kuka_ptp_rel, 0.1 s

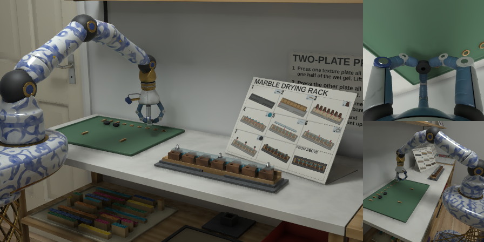R joints -1 55 -12 71 14 51 -46, 654 -56 47, 7 1 -100, 85 52 6, 25, tips 0 -21 132, 18 10 131, -18 10 131. Torso joints 533. Base. Camera -944 -1295 597, 80 54 -26, 56 -83 -1

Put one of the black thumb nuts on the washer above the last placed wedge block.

PTP_REL {A1 3.17, A2 -2.33, A3 1.55, A4 3.67, A5 -1.62, A6 -1.20, A7 -7.99}
GRIP(10.4)
